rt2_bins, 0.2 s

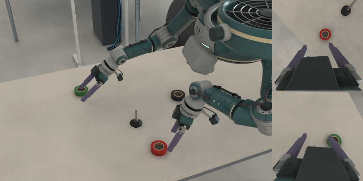R 494 -308 57, 69 -12 -71, -17 -99 0, 80. L 289 129 114, 25 -18 -95, -58 -82 0, 80. Camera 700 817 918, -30 -74 -60, -93 37 0

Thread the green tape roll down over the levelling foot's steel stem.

0 121 114 129 128 128 128 0 128 128 128 128 128 128 0
